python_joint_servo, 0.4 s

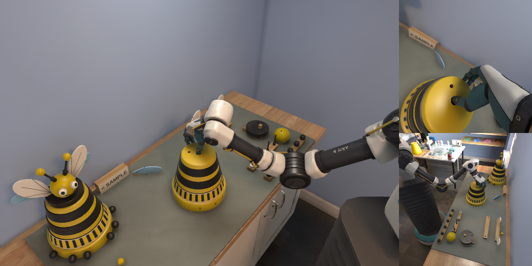R joints 37 16 88 -13 -99 39, 551 -413 211, 0 -1 -100, 63 -77 0, 43, tips 28 19 124, 24 79 126, 5 74 125, -11 43 56, -22 42 51. Torso joints 443. Base. Camera 523 390 928, 1 -77 -63, -100 -1 -1
arm.servo_j([0.651, 0.281, 1.544, -0.219, -1.724, 0.676])
arm.gripper.move(0.043)
arm.move_thumb(0.028, 0.019, 0.124)
arm.move_index(0.024, 0.079, 0.126)
arm.move_middle(0.005, 0.074, 0.125)
arm.move_ring(-0.011, 0.043, 0.056)
arm.move_little(-0.022, 0.042, 0.051)
torso.move(0.443)
base.move(0.000, 0.000, 0.000)

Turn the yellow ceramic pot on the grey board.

arm.servo_j([0.658, 0.289, 1.531, -0.201, -1.719, 0.673])
arm.gripper.move(0.060)
arm.move_thumb(0.023, 0.007, 0.124)
arm.move_index(0.024, 0.089, 0.125)
arm.move_middle(0.005, 0.084, 0.125)
arm.move_ring(-0.011, 0.043, 0.058)
arm.move_little(-0.022, 0.041, 0.053)
